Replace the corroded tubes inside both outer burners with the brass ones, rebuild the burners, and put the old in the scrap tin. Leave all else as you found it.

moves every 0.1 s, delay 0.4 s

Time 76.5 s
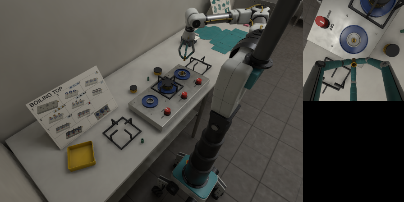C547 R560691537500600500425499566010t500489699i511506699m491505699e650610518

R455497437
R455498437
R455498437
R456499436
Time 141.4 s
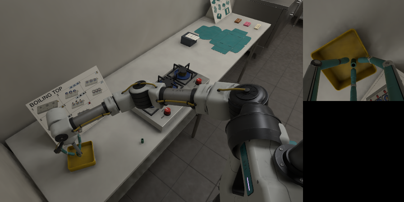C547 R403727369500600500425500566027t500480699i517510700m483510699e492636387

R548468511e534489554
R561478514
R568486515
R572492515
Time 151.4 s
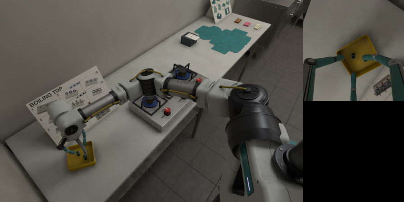C547 R414710364500600500425500567056t500465700i530517699m470517700e499629401

hold
hold
hold
hold
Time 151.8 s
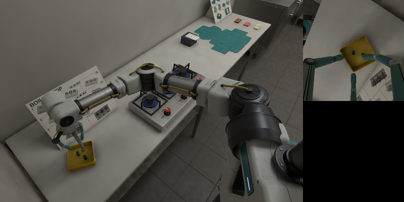C547 R414698364500600500425500567060t500464700i532518699m468518700e498624402

hold
hold
hold
hold
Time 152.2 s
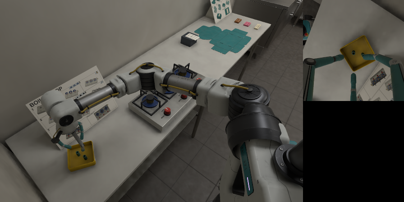C547 R414697364501600500425501567060t500464700i532518699m468518700e498624402

hold
hold
hold
hold
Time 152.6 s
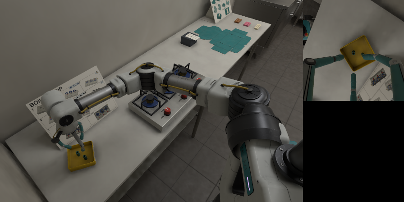C547 R414697364501600500425501567060t500464700i532518699m468518700e498624402

done
